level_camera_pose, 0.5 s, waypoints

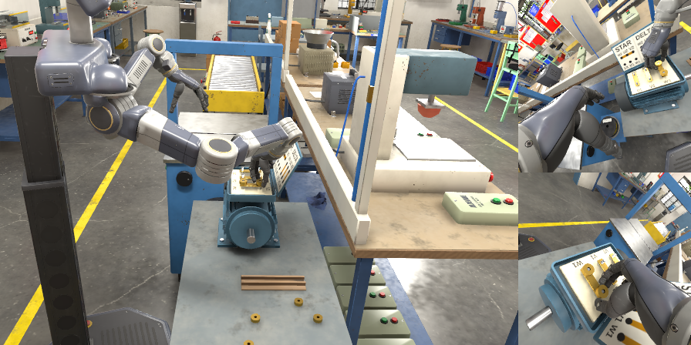R 36 639 1311, 0 100 -1, -50 0 86, 29, tips 15 25 124, 24 69 125, 7 68 126, -10 40 65, -21 39 59. L -219 449 1461, 0 100 0, -93 0 -37, 96, tips 15 12 123, 21 -106 124, 4 -106 125, -13 -107 122, -28 -104 102. Base. Camera 1631, 2 42 91, 100 -5 0
R509660578500600499450500586029t500500500i500500500m500500500r500500500l500500500 L445612615500600500407500463096t500500500i500500500m500500500r500500500l500500500 B500500500

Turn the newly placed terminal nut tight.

R509660578501600500415501552005t501515496i499489498m499490497r500500498l500501498
